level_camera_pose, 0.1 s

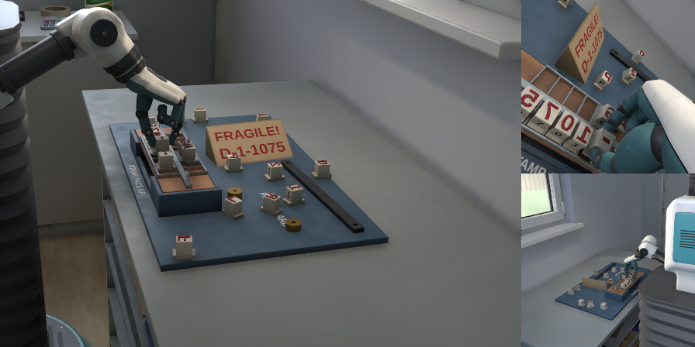R -151 455 1151, 1 100 -4, 95 0 31, 10, tips 16 28 124, 15 61 126, 7 45 63, -10 42 56, -22 42 51. Base. Camera 548, 2 41 91, 100 -5 0
R462614538501600496595500531010t500500500i500500500m500500500r500500500l500500500 B500500500

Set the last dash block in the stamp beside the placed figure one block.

R462614538501600496595500531000t501515496i502486495
